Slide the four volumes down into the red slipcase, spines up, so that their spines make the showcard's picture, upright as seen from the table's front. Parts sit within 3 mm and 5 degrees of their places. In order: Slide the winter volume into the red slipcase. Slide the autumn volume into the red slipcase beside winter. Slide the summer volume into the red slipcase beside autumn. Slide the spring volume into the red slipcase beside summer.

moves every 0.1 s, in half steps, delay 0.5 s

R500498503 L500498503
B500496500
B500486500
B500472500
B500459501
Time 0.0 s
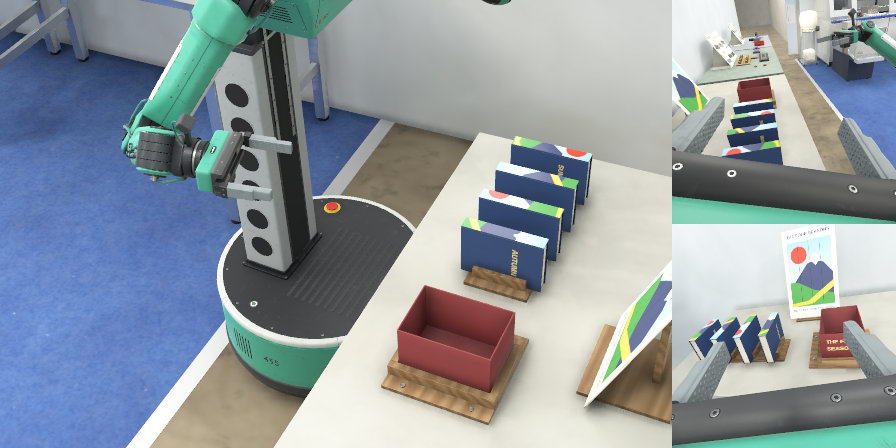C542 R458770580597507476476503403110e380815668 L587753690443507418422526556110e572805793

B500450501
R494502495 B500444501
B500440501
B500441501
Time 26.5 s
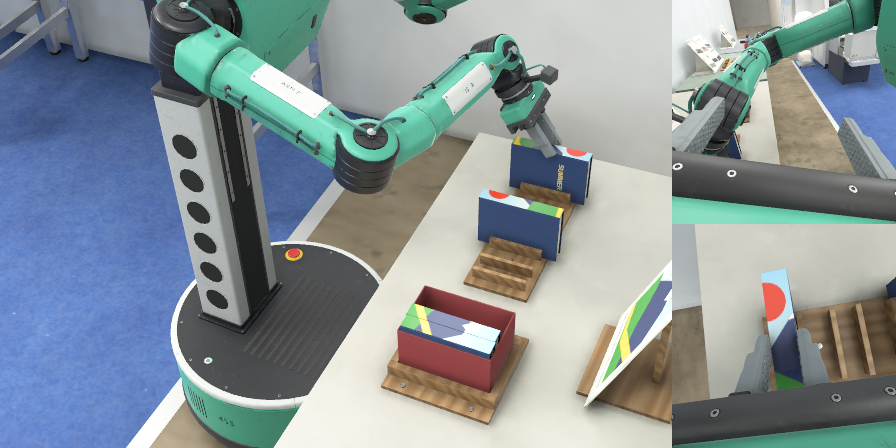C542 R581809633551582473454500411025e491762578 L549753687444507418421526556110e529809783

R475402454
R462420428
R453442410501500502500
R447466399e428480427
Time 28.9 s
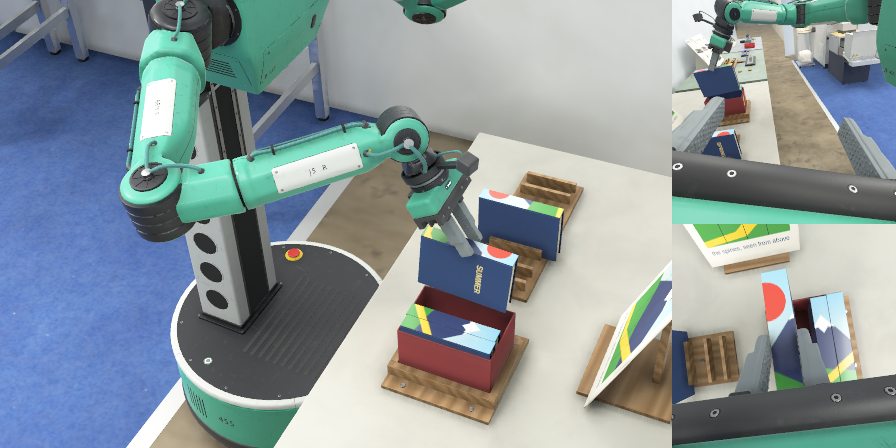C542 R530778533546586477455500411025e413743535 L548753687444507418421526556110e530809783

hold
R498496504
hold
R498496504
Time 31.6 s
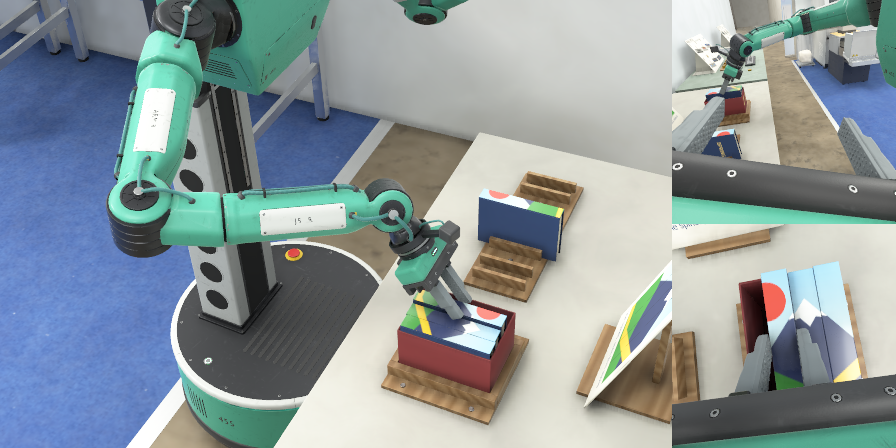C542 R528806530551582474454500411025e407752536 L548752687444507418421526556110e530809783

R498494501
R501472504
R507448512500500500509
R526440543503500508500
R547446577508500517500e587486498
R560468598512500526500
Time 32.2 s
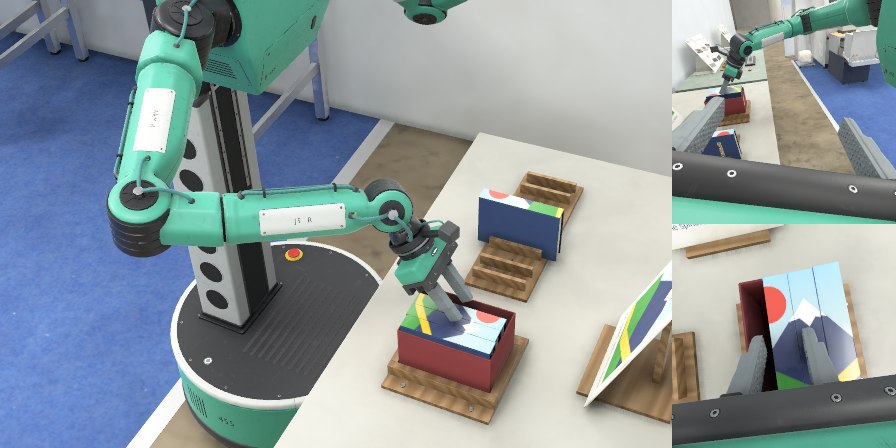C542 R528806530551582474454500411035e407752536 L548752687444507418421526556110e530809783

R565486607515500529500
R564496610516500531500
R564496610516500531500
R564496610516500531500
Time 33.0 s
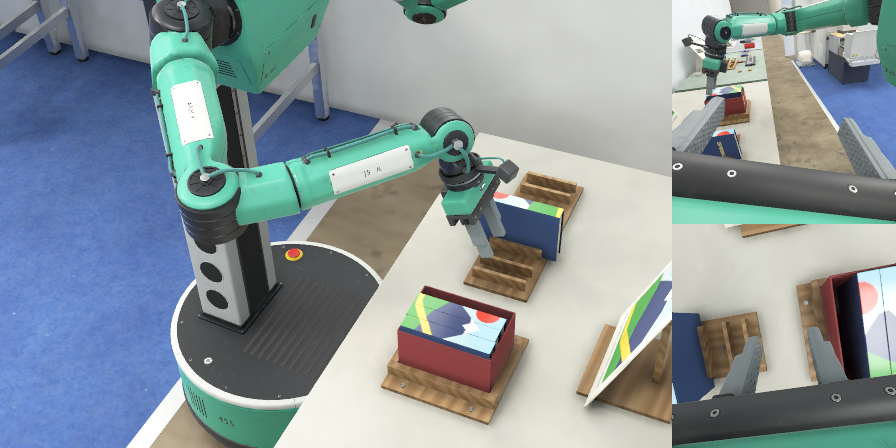C542 R546793559528595486454500411044e446749541 L549753687444507418421526556110e529809783

R534496557503500508500e559498548
R515498529501500502500e530502525
hold
hold
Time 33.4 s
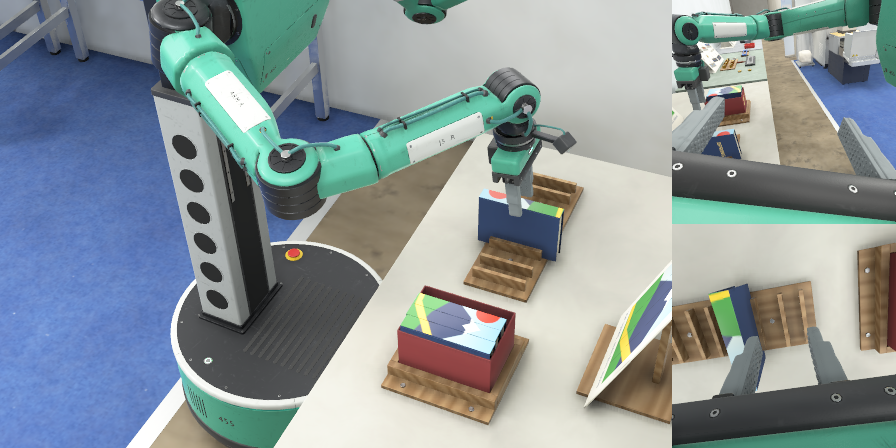C542 R560793582505600497455500411044e473748555 L549753687444507418421526556110e529809783

hold
hold
R498498501
R499498498
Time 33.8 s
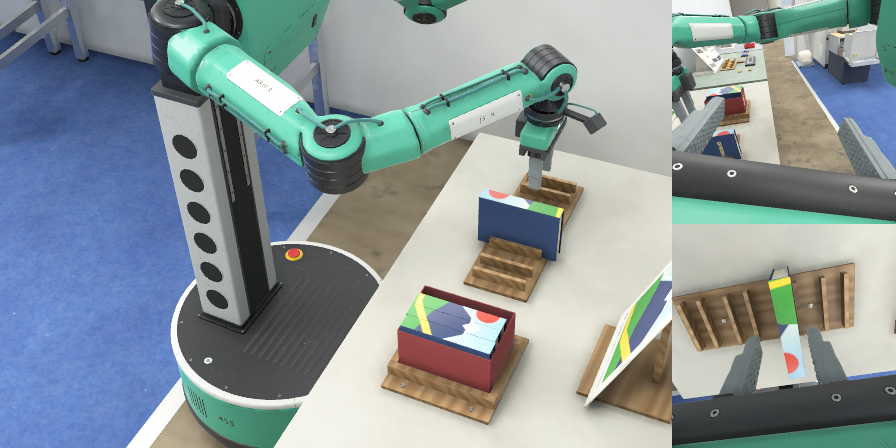C542 R567793593500600500454500411044e480747561 L549753687444507418421526556110e529809783

hold
hold
hold
R490516503
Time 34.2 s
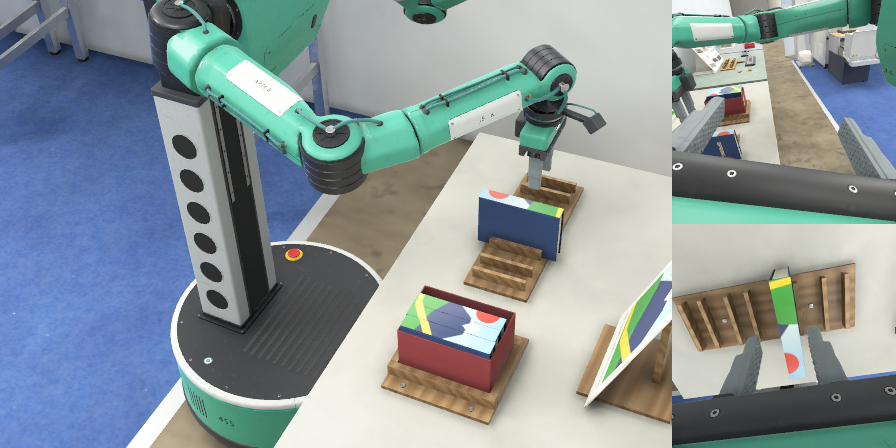C542 R567793593500600500454500411044e480747561 L549753687444507418421526556110e529809783

R481536505
R476552506
R475556507
R476550508
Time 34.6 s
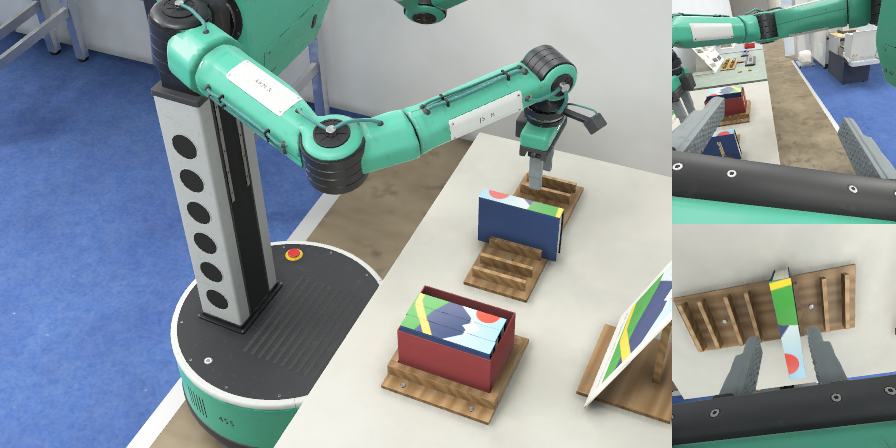C542 R567793593500600500454500411044e480747561 L549753687444507418421526556110e529809783

R481538507
R486528505
R488522504500500500460
R492512503500500500460
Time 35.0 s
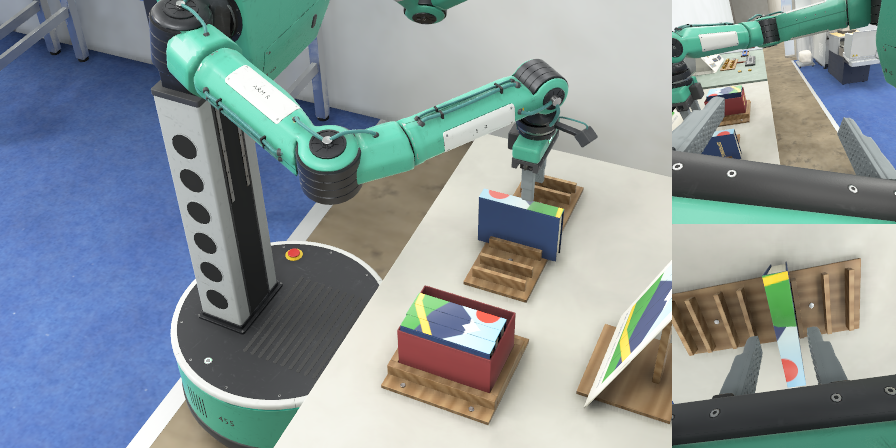C542 R563803594500600500454500411044e477753559 L549753687444507418421526556110e529809783

R496502501500500500460
hold
R497494500
R497478500
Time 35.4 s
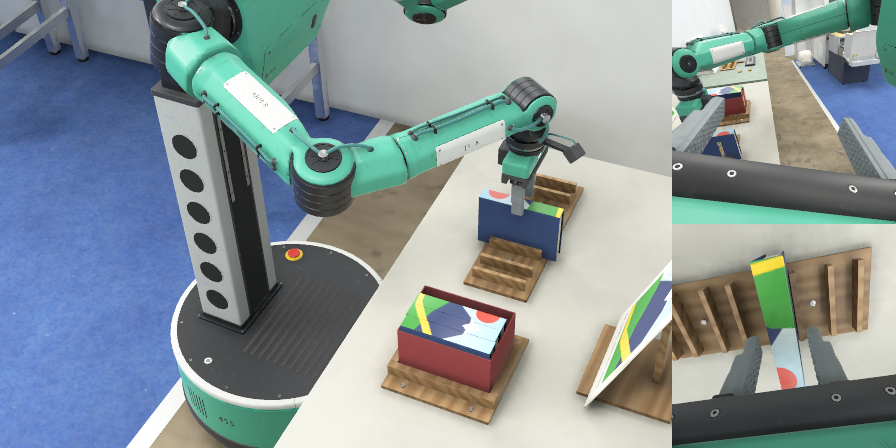C542 R560810596500600500454500411041e474757558 L549753687444507418421526556110e529809783

R497456500
R497432500
R494414495500504500500e506458495
R488406481499528498500e495452486
R480410467499554498500
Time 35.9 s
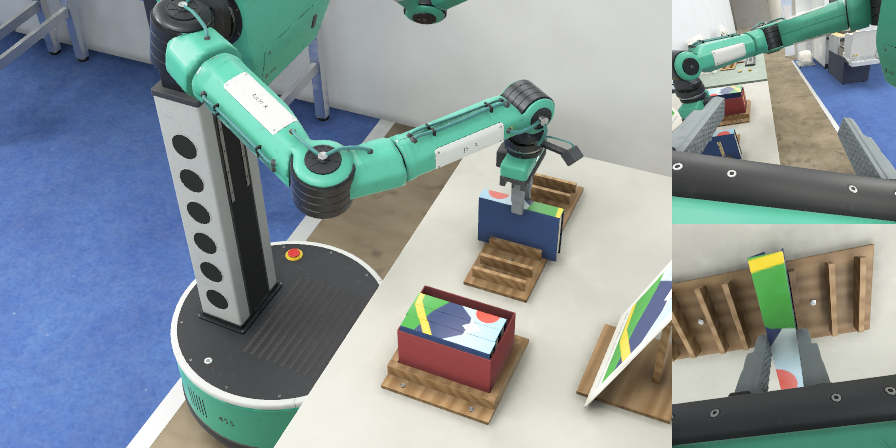C542 R560811596500600500454500411026e474757558 L549753687444507418421526556110e529809783

R474432457499574498500
R473454452500586497500
R471468449500592497500
R470476448500592497500e469494479
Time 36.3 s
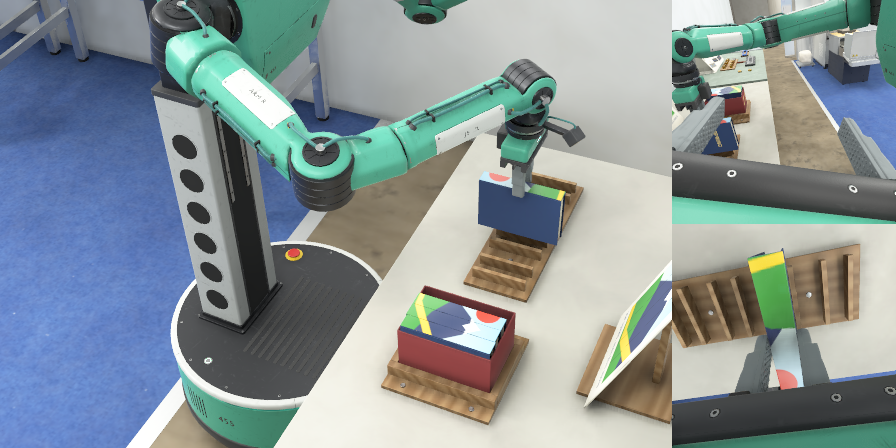C542 R559795595500600500451500413026e474748556 L549752687444507418421526556110e529809783

R470482448500592497500e466494478
R468484446500594497500e464500480
R468490446502592499500e463504481
R468492446503592498500e464504482
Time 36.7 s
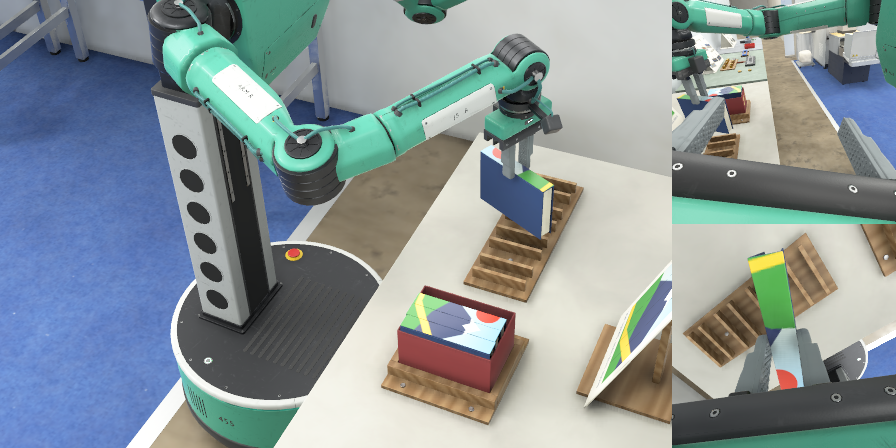C542 R554782585502600499411501455026e467745551 L549753687444507418421526556110e529809783

R468494446502592496500e461504482
R466496446502592496500
R466498446502592496500
R468496446503592498500
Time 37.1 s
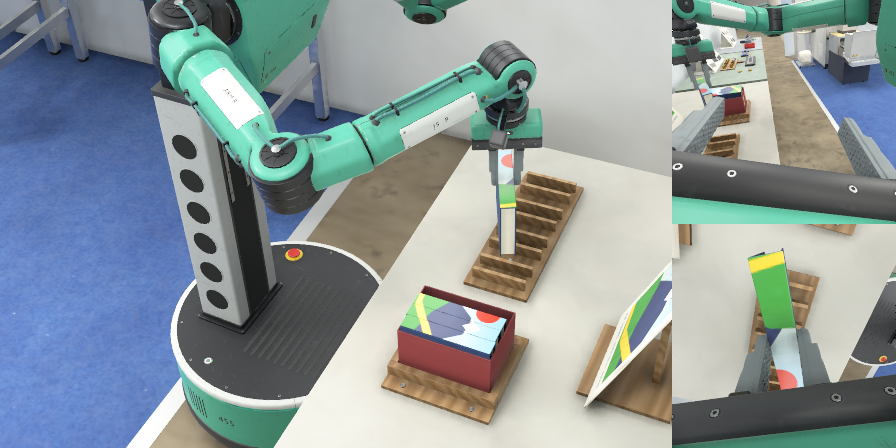C542 R548779573503600498403503524026e459745546 L549753687444507418421526556110e529809783

R470496445505594496500
R470496445504592495500e463502488
R466498443504590495500e460498488
R463496442504582495500
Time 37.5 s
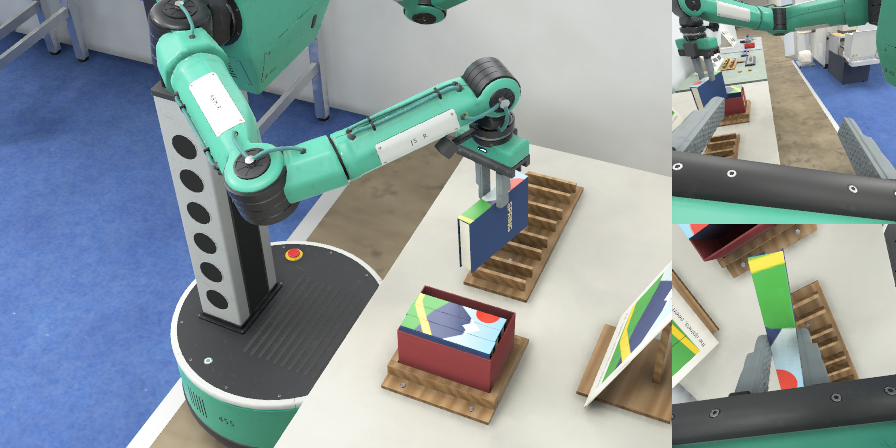C542 R541779561504600497442505582026e449746542 L549753687444507418421526556110e529809783

R468496449502556496500
R474496457502530499500
R484496477500514500500
R494496495
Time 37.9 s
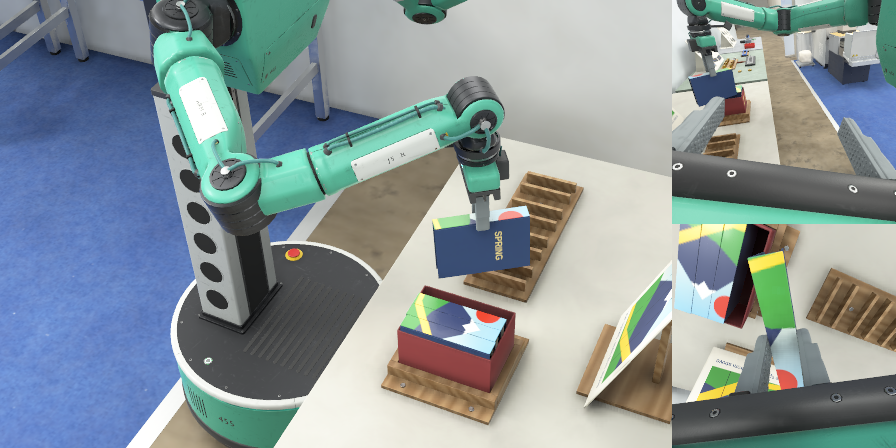C542 R535779548506600497509503600026e441747539 L549753687444507418421526556110e529809783

hold
hold
hold
hold
